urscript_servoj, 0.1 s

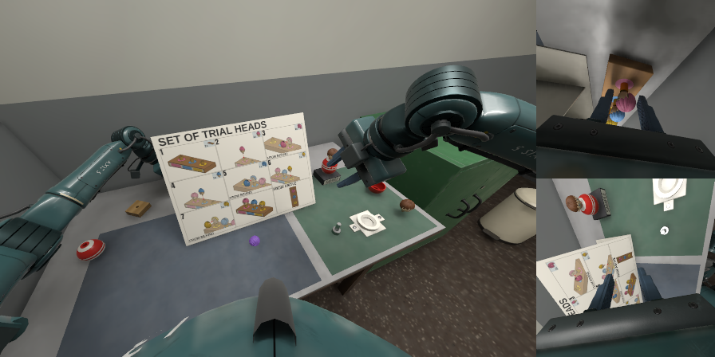R joints 89 54 -70 129 -100 86 140, 426 -147 220, 44 22 -87, -79 -36 -49, 42. L joints 54 42 -39 67 -102 78 -57, 609 309 51, 30 -42 -86, 90 43 10, 42. Torso joints 317. Base. Camera 114 2 473, 75 2 -66, 2 -100 0
servoj([1.5556, 0.9385, -1.2137, 2.2509, -1.7494, 1.5025, 2.4394]) # right
rq_move(158) # right
servoj([0.9444, 0.7401, -0.6771, 1.1669, -1.7799, 1.3687, -0.9863]) # left
rq_move(158) # left
set_torso([0.317])
set_base([0.000, 0.000, 0.0000])

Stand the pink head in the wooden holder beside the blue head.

servoj([0.9603, 0.7771, -0.6634, 1.2008, -1.7581, 1.4073, -0.9736]) # left
set_base([0.000, 0.000, -0.0005])
